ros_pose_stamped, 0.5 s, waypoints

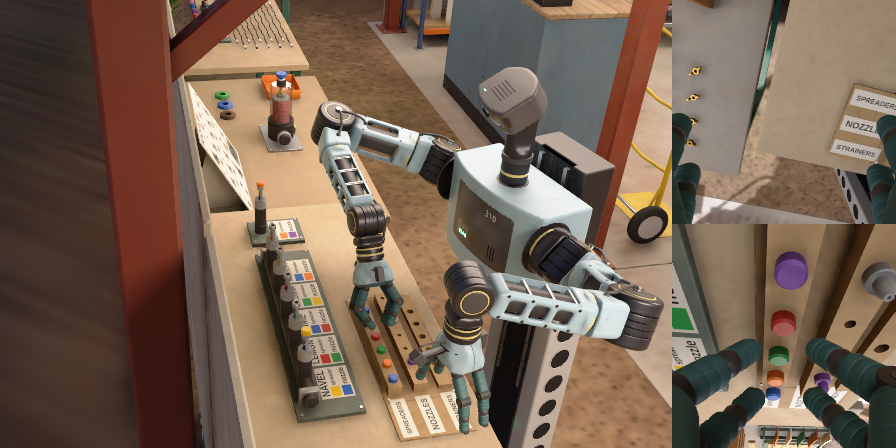R 369 12 962, 6 48 -88, -99 13 0, 27, tips 18 -22 131, 19 21 131, -19 21 131, -19 -21 131. L 462 401 1126, 0 0 -100, 0 -100 0, 112, tips 19 66 131, 19 -66 131, -19 -66 131, -19 66 131. Base. Camera 1113 1166 2076, -40 -74 -54, -89 45 5
right_pose: {position: {x: 0.3690, y: 0.0119, z: 0.9616}, orientation: {x: -0.641, y: 0.726, z: 0.164, w: 0.188}}
right_gripper: {position: 0.0269}
right_thumb: {thumb_x: 0.0183, thumb_y: -0.0217, thumb_z: 0.1312}
right_index: {index_x: 0.0186, index_y: 0.0214, index_z: 0.1309}
right_middle: {middle_x: -0.0186, middle_y: 0.0209, middle_z: 0.1306}
right_ring: {ring_x: -0.0186, ring_y: -0.0211, ring_z: 0.1308}
left_pose: {position: {x: 0.4620, y: 0.4010, z: 1.1261}, orientation: {x: 1.000, y: 0.001, z: -0.001, w: 0.000}}
left_gripper: {position: 0.1117}
left_thumb: {thumb_x: 0.0186, thumb_y: 0.0661, thumb_z: 0.1310}
left_index: {index_x: 0.0186, index_y: -0.0661, index_z: 0.1310}
left_middle: {middle_x: -0.0186, middle_y: -0.0661, middle_z: 0.1310}
left_ring: {ring_x: -0.0186, ring_y: 0.0661, ring_z: 0.1310}
base: {forward: 0.0000, left: 0.0000, turn_left: 0.000}

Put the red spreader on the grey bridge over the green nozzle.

right_pose: {position: {x: 0.3708, y: 0.0225, z: 0.9309}, orientation: {x: -0.641, y: 0.726, z: 0.164, w: 0.188}}
right_gripper: {position: 0.0268}
right_thumb: {thumb_x: 0.0184, thumb_y: -0.0225, thumb_z: 0.1312}
right_index: {index_x: 0.0186, index_y: 0.0223, index_z: 0.1309}
right_middle: {middle_x: -0.0186, middle_y: 0.0208, middle_z: 0.1306}
right_ring: {ring_x: -0.0186, ring_y: -0.0210, ring_z: 0.1308}
left_pose: {position: {x: 0.4625, y: 0.4012, z: 1.1258}, orientation: {x: 1.000, y: 0.001, z: -0.001, w: 0.000}}
base: {forward: 0.0000, left: -0.0001, turn_left: 0.000}
